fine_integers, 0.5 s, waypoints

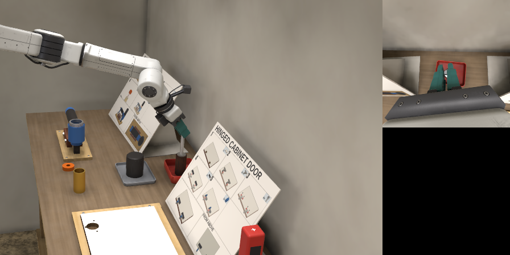R 1044 41 161, 59 3 -81, 6 -100 1, 11. Base. Camera 243 -1468 909, 44 81 -39, 89 -45 7
104447,4094,16083,-29711,-913,-9739,1113,0,0,0

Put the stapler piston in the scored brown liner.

104450,4056,14444,-29586,-859,-9820,35,5,-13,-1
